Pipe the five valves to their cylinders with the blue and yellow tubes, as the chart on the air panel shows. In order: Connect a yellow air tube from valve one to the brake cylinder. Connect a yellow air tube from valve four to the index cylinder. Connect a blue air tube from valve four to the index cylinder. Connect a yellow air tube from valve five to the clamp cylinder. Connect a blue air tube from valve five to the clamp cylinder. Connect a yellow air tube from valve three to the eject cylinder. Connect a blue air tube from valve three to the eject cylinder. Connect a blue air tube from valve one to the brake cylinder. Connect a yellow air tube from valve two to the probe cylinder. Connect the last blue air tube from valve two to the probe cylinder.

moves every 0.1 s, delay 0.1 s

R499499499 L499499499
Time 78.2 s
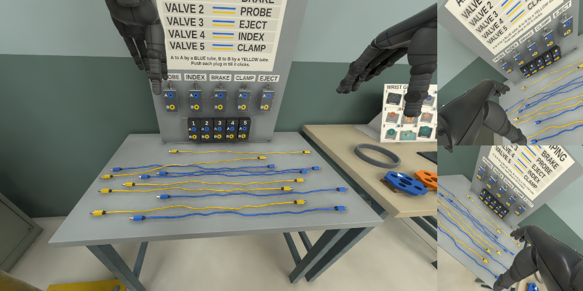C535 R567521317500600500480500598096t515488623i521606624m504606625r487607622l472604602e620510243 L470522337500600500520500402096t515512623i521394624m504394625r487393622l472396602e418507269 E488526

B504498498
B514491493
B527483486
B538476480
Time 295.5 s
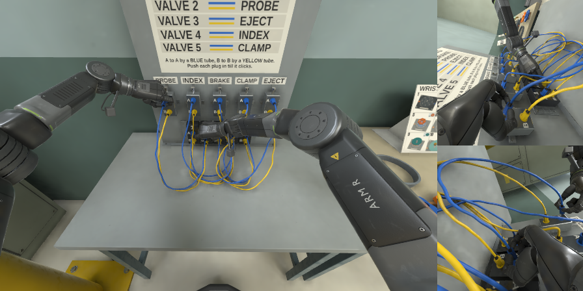C542 R485619394481580557402479497003t518534606i519559607m507545563r490543556l478542550e551547309 L447577396520578559402521506002t517466606i518441608m506455563r490456556l478457550e399551297 E500538

hold
R501499502 L501500501498502500500
R501500505501501500500 L501501503496504501500
R501500505 L502501504497504501500
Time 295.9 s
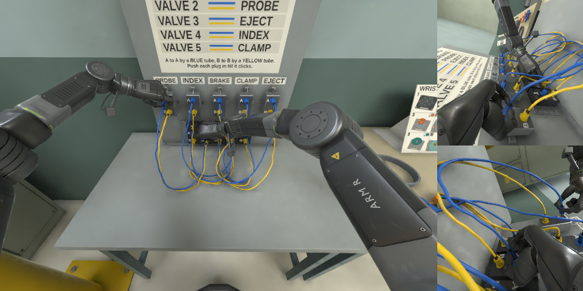C542 R485619394482580558402479497003t518534606i519559607m507545563r490543556l478542550e551548310 L447577396521579558402521507002t517466606i518441608m506455563r490456556l478457550e402551299 E500538

R502499504501501500500e500508501 L502499503
R502498503e500508501 L502498502
R501498503e500509500 L501498502500500500500
R501498503500499501500 L501498504500501500500
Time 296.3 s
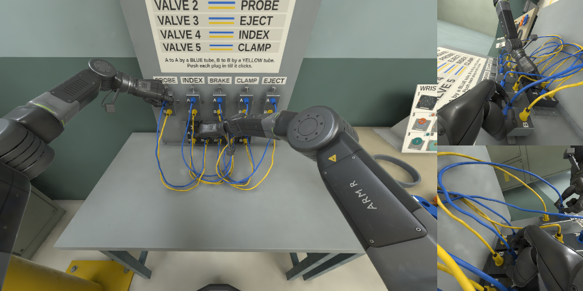C542 R485619396483579559402480498003t518534606i519559607m507545563r490543556l478542550e551550310 L447577398522580555403520509002t517466606i518441608m506455563r490456556l478457550e406551301 E500538

R502499504 L500499505
R503498506500498500500t501511495i502490494 L501499505500502500500
R503498507500498500500t501513494i502488493 L500500505t501489495i503511493l500501501
R503498506t501515492i502486491 L501500505t501487494i503513492
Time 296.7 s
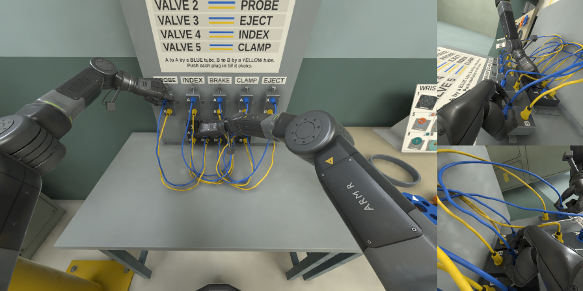C542 R485619398481579559402479496003t519534605i520559607m507545563r490543556l478542550e549553310 L447577400523580555403521511002t518466606i518441608m506455563r490456556l478457550e412550304 E500538

Rt501517491i502484490 Lt501484492i503515490
Rt501519489i503482488 Lt501482491i501517490
Ri503481488 Lt501481489i502519488
Lt502479488i505521486
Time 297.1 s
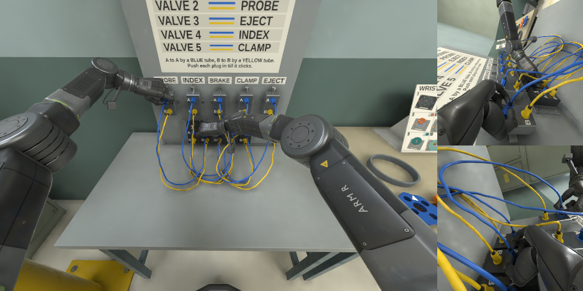C542 R485619399481578559402479496002t519535605i519559607m507545563r490543556l478542550e549554310 L448577401524580555403521512002t518465606i518441608m506455563r490456556l478458551e414550305 E500538

Li505521485
Rt501510495i502490495 Lt501489495i503512494
R503497501t500499500i500499500e502502500 L500498500500500500500t500501500i500501500
R502497500i500501500e503502500 L501497499i499499500
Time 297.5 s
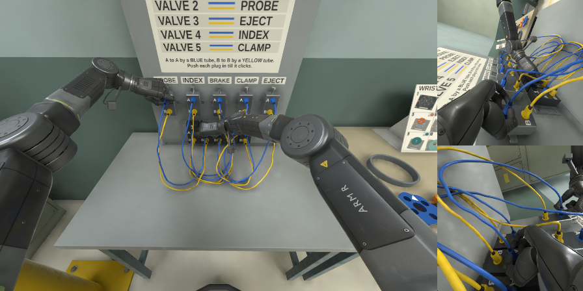C542 R485619399481578559402479496003t519535605i520559607m507545563r490543556l478542550e549554310 L447577401524580555403521511002t519465606i521441608m506455563r490456556l478458551e414550305 E500538

R502497499t499498500i499502500e504501499 L502498498t499502500i497498500
R502498496e504499500 L501498496t500502501
R502498492e508495499 L501498492i499499499
R502497489e510494500 L500498488t500501499
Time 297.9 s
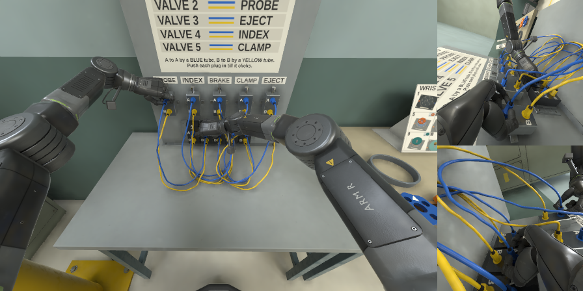C542 R485618398481578559402479496006t518532605i519561607m507545563r490543556l478542550e552553310 L447577400524580555403521512006t519468606i518439608m506455563r490456556l478458551e411550303 E500538

R502497487e511494500 L501498486
R501498489e507497500 L501498488t500499499
R501499493m500499502r500499502l500499501 L502499492t499499500i500499500m500501502r500501502l500501501
R501499497500500500500i499501500m500498506r500498504l501498504 Lt499500501m500501506r500501503l500501504
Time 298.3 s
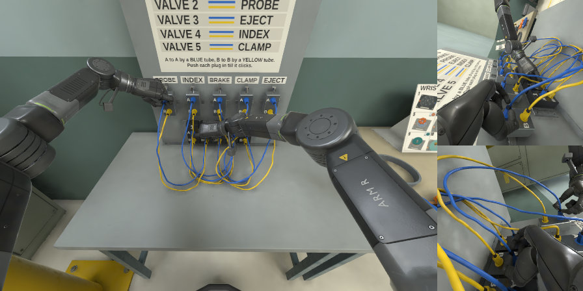C542 R485618394481579559402479496006t518532605i519561607m507545563r490543556l478542550e556551310 L447576396524580555403521512006t519468605i518438607m506455563r490456556l478458551e404551300 E500538

Rt499499501m500498507r500499503l500498503 Lm500500507r500502506l500501503
Rm500499507r500499506l501498505 Lm500500506r500501503l501501505
Rm500500505l500499504 Lm500500506r500503504l501500503
Rt500503501i500498501m500501504r500499506l501499505 Lt499497500i500503500r500501505l501501505
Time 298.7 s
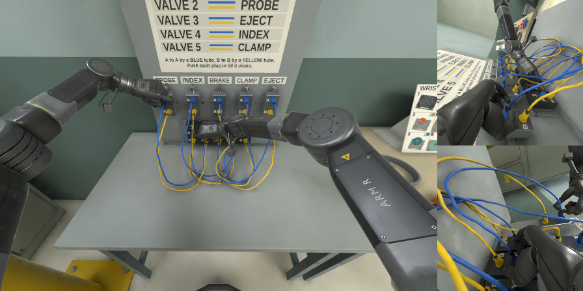C542 R485618394481579559402480496006t518531606i518562607m507543571r490541562l478539555e556551310 L447577396524580555403521512006t518468606i518437608m506456570r490458561l478460556e404551300 E500538

Rt500505500i500496500 Lt499495500i500505500
R500498499i501495500 L502498499t500496500
Ri501495500 Li500505500r500500501
Ri501495500 Li500505500
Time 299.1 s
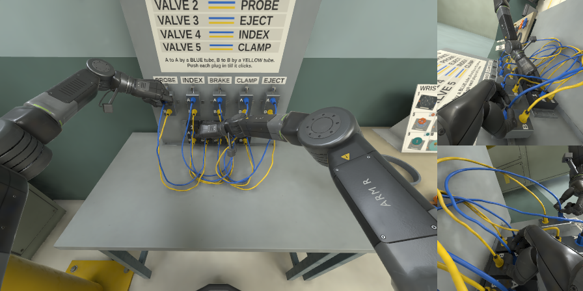C542 R485618394481579559402479496000t518536606i519557608m507544574r490540566l479539559e556551310 L448577396524580555403521512000t518464606i518442608m506456574r490460566l479461560e404551300 E500538

R501498502t500496500i500495500 L501499501t500504500i501505500
R502498505t500501498i500497498e496510501 L501499504t500502500i500501500
R503499509t501512494i502489493m500500498r500500497l500501498 L501500507t501492496i502508495m500500499r500500498l500500498
R505499512t502521488i504483487m500500497l501500497 L501500509t501482490i503515489m500500497r500500497
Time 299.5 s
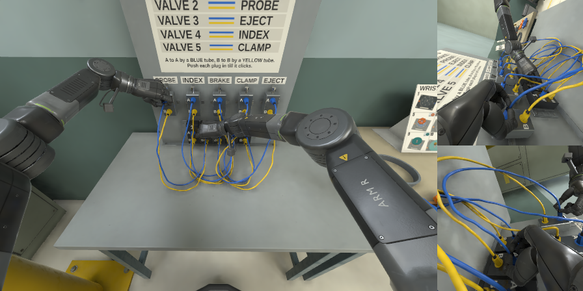C542 R485618395481579559402479496000t519534606i519555607m507544574r490540566l479539559e555553311 L448577398524580555403521512000t519465606i519445608m506456574r490460566l479461559e407551302 E500538

R505499514t501523486i504480485m500500497r500500497l501500497 L501501510t501478486i504520485r500500497l501500497
R506499517t501523486m500500497r500500497l501501498 L501502512t501479487m500500497r500500497
R507500519i504480486m500500497r500500497l501500498e489516499 L500503513m500500497r500500497l501499497
R508499520m500500497r500500497l500500498e489516500 L500502513m500500497r500500497
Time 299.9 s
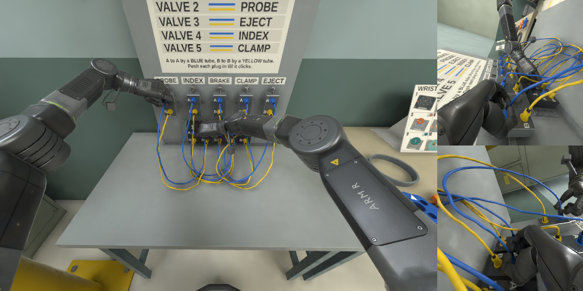C542 R484618398480579558402479495000t522536606i520554606m507544570r490540562l479540556e552557312 L448577401524580555403521512000t520462604i519446607m506456570r490460562l479461557e414551307 E500538

R510499520 Lm500500497r500500497l500500498
Ri504481488m500500497r500501497l500500498 L500502510m500500497r500499497l500500498
hold
Rt499521487m500500497r500501498l500501498 L500502510i504520486m500500497r500499498l500499498
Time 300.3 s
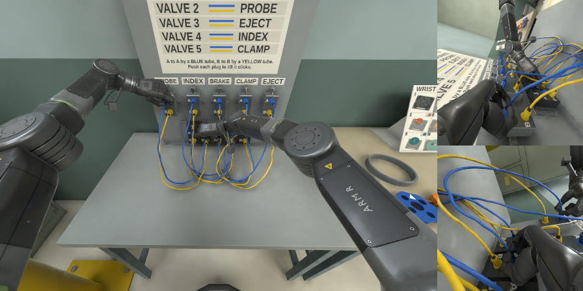C541 R484618399479579558402479494000t522536605i519554606m507544566r490540559l479539553e551560313 L448577402524580555403521513000t520462604i519446607m507456566r490459559l479460554e417551309 E500538

hold
R512499517m500501498r500501498l500501499
R513498513 Lm500499499r499499499l500499499
R514498512
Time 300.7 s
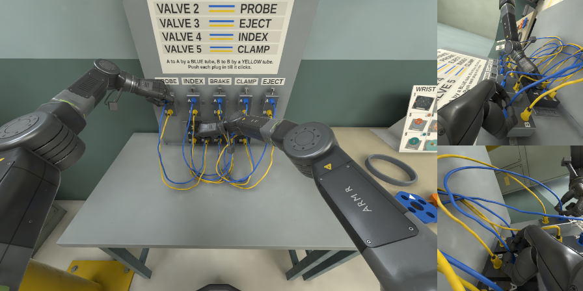C541 R484618399479579558402479494000t522536605i519554606m507545564r490541557l478540552e552559313 L448577402524580555403521513000t520462604i519446607m507456564r490459557l478459552e417551309 E500538

R513498514m500500499r499501499l500501499
R512498516e501505501 Li504520487r500499499
R509497516t500522485i504479485
R509497517
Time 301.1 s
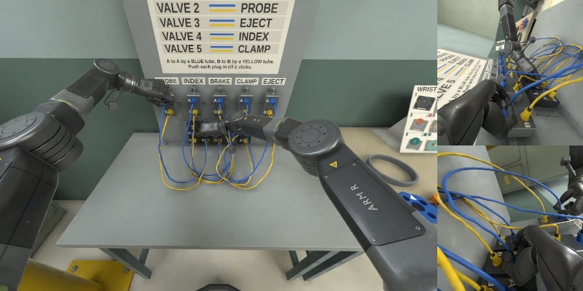C542 R485618399480579558402479494000t521537606i519555607m507545563r490542556l478541551e553559313 L448577402524580554403521513000t520462603i519446606m507455563r490458556l478458551e417551309 E500538

R508499517
R509501517
R511503516
R512502516
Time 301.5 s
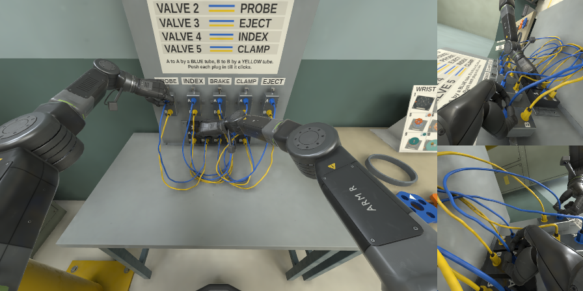C541 R485618400479579558402479494000t521537606i520555607m507545562r490542556l478542551e552560313 L448577402524580555403521513000t520462604i519446606m507455563r490457556l478458551e417551309 E500538

R513501516
hold
R510501516
R509501516
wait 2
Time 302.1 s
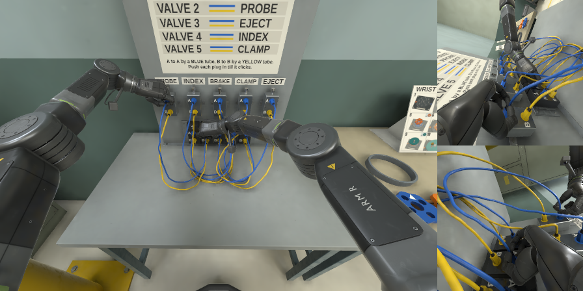C541 R485618400480579558402479494000t521537606i520555607m507545562r490542556l478542551e552560313 L448577402524580555403521513000t520462604i519446606m507455563r490457556l478458551e417551309 E500538

R509501512t500519488i503481488m500500501r500500501l500500501 L500502508t500484491i503517489r500500501
R509501508t498509494i501493495m500499505r500500503l501498502 L500502505t499494497i501506495m500501505r500500503l501501503
R509501504t497496500i499506500m500499506r500498508l501498505 L500502502t498505502i499493500m500500506r500502508l501503505
R509500499t496491502i498511501m500498508r500499505l501498507 L500500499t497510504i498488502m500502508r500501506l500501504
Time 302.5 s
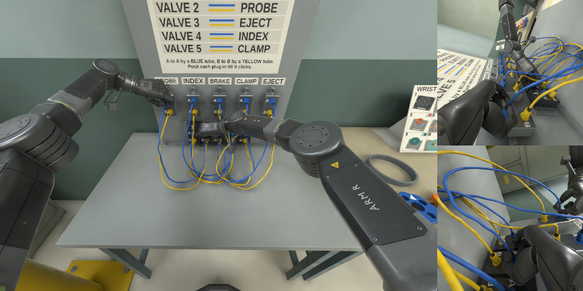C542 R486618398481578559402479496000t520537604i520559606m507544568r490541561l479539554e555558311 L448577400524580555403521512000t520462603i519442605m507456568r490459561l479461555e413551305 E500538

R509494494t496489503i498511502m500499507 L499495495t497513505i498488503m500500507r500501503l500501502
R508487490t497490502i497510502r500500502l500500503 L498488490t497512503i498489503r500500502l500500502
R507479482t499497499l500500502 L496482481t499504500i499497501r500500502
R506475472t500499499i499500500r500500502 L494480471501500500500t500499499i500501500r500500502e465492478
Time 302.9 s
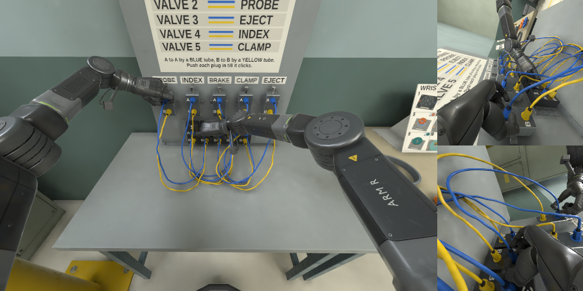C542 R488615393481579559402480496015t517526607i517570608m507543574r490541564l478539559e562551309 L446574396524580555403521512017t517475607i517431608m507456574r490459564l478461557e404550299 E500538

R504475461t500501500i500497500r500500502 L495486460r500500502l500500502
R502479454 L496495453r500501501
R502481450t500501500 L497500448
R502481448r500499501 L497502447l501500501e461503460
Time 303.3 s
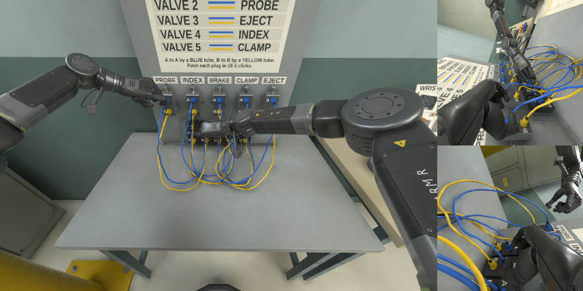C542 R489605375481578559402479496013t517527607i517567608m507543574r490541566l478539560e574537306 L444571377523580556403520511013t517473606i517433608m507456574r490460566l478461559e387550287 E500538

R503481447 L496502446e465502459
R504481447 L494501446e469503459
R506482450 L493501449e474505461
R509482455 L492500455e479503464
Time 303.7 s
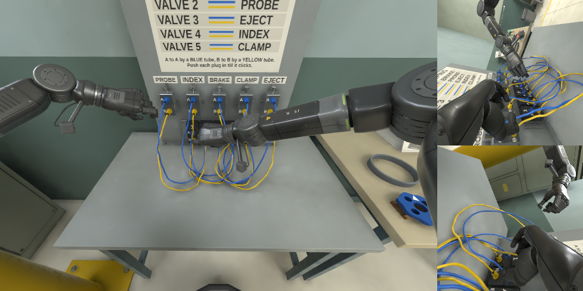C542 R490599358481578559402479496012t517528606i517567608m507543574r490540566l478539560e582526300 L441572360523580556403520512013t517473606i517433608m507456574r490460566l479461560e374550271 E500538

R512483462 L491499461
R514486468 L492499466
R514489475 L493499471
R513490480 L495499477
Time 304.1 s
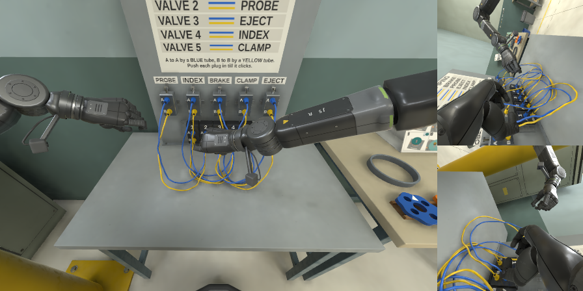C542 R494593345481578559402479496012t517528606i517567608m507543574r490540566l478539560e589519294 L438572346524580556403521512013t517473606i517433608m507456574r490460566l479461560e368552259 E500538

R509494489 L497499486
hold
hold
L501499500
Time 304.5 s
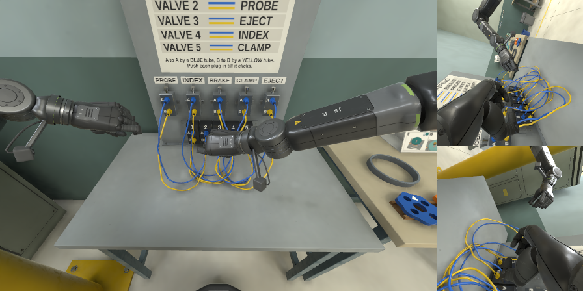C542 R496592342481579559402479496012t517528606i517567608m507543574r490540566l478539560e591518292 L437572343524580555403521512013t517473606i517433608m507456574r490460566l479461560e367552256 E500538

R501499499
hold
hold
hold
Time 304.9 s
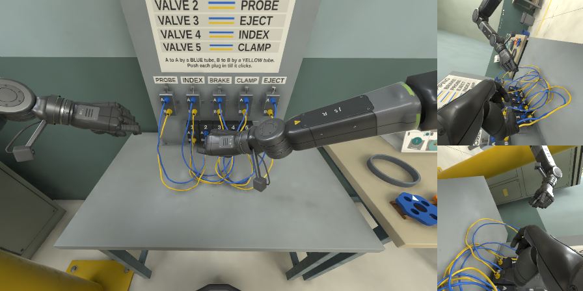C542 R496592342481579559402479496012t517528606i517567608m507543574r490540566l478539560e591517291 L437572343524580555403521512013t517473606i517433608m507456574r490460566l479461560e367552256 E500538

L501499499
hold
hold
hold
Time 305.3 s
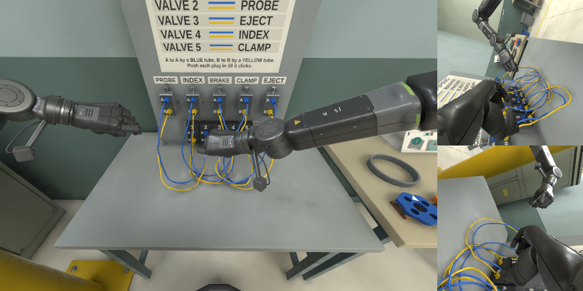C542 R496592342481579559402479496012t517528606i517567608m507543574r490540566l478539560e591517291 L437572343524580555403521512013t517473606i517433608m507456574r490460566l479461560e367552256 E500538

hold
hold
hold
hold
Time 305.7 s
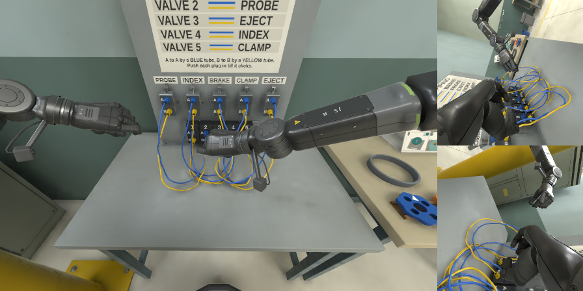C542 R496592342481579559402479496012t517528606i517567608m507543574r490540566l478539560e591517291 L437572343524580555403521512013t517473606i517433608m507456574r490460566l479461560e367552256 E500538

done
